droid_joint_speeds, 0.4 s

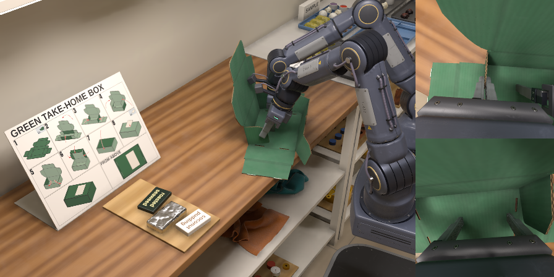R joints -21 43 -6 87 -18 58 14, 508 -84 15, 0 0 -100, 24 -97 0, 100. L joints -43 32 -20 106 -36 39 64, 484 70 58, 38 9 -92, 23 -97 0, 3. Torso joints 392. Base. Camera -60 1496 1065, 38 -73 -56, -89 -46 -1

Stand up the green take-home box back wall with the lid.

[0.00, 0.00, 0.00, 0.00, 0.00, 0.00, 0.00, 0.09, -0.06, 0.04, -0.04, 0.11, -0.06, -0.12, 0.12, 0.97, 0.000, 0.000, 0.000, 0.000]
